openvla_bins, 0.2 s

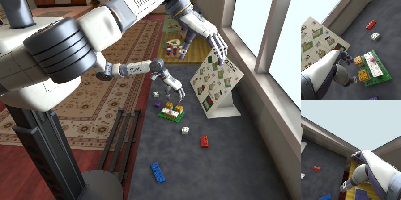R 153 -130 605, 6 82 57, 95 13 -28, 96, tips 15 -12 123, 21 106 124, 4 106 125, -13 107 122, -28 104 102. L 138 -6 1153, 7 82 57, -90 -19 38, 48, tips 15 -15 124, 24 -78 126, 6 -78 125, -10 -40 62, -22 -40 56. Base. Camera 734, -6 -82 -57

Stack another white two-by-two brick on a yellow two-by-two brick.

128 128 128 128 128 128 255 128 128 128 128 128 128 128 128 128 128 128 128 128 128 128 107 113 159 127 101 111 126 128 128 128 128 128 128 128 128 128 128 128 128 128 128 128 128 128 128
